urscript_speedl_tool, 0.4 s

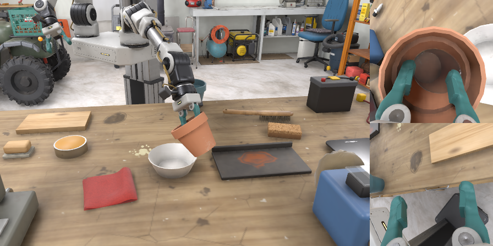R -519 246 1257, 42 70 -58, -91 35 -23, 72. L 21 363 719, 23 76 -60, -58 61 55, 43. Camera 498, 0 43 90, 100 0 0

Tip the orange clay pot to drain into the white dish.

speedl(in_tool([0.000, 0.000, 0.000, 0.00, 0.00, 0.00]), a=5) # right
rq_move(0) # right
speedl(in_tool([0.009, 0.005, 0.015, 0.53, -0.10, 0.24]), a=5) # left
rq_move(0) # left
